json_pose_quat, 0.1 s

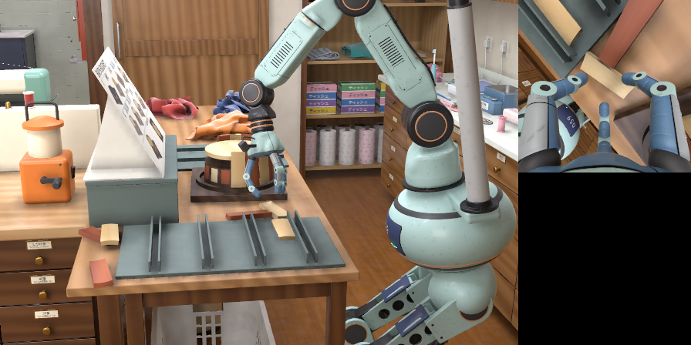R 366 58 58, -14 36 -92, 35 -85 -39, 57, tips 0 -36 147, 32 19 147, -32 18 146. Base. Camera 464 1737 633, -4 -95 -30, -100 4 0
{"arm": {"position": [0.366, 0.058, 0.058], "rotation": [0.195, -0.962, -0.187, 0.036], "gripper": 0.057, "thumb": [0.000, -0.036, 0.147], "index": [0.032, 0.019, 0.147], "middle": [-0.032, 0.018, 0.146]}, "base": [0.000, 0.000, 0.000]}

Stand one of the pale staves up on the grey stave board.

{"arm": {"position": [0.367, 0.058, 0.057], "rotation": [0.195, -0.962, -0.188, 0.036], "thumb": [0.000, -0.037, 0.147]}}
